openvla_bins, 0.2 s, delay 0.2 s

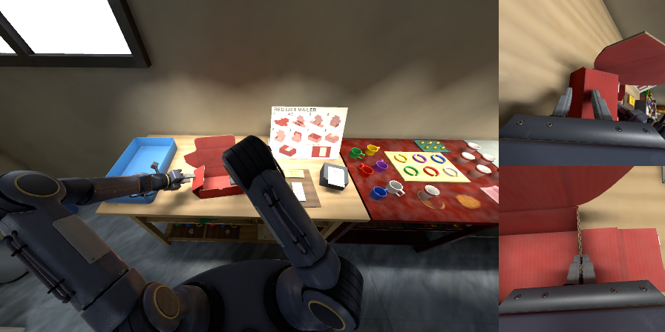R -42 78 882, -6 19 98, 99 -14 8, 3. L -292 60 822, 52 -3 85, 70 -55 -45, 34. Base. Head -9 49. Camera 742, 0 -66 -75

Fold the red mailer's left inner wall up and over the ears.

128 128 128 128 128 128 0 143 129 132 122 99 152 79 128 128 128 128 128
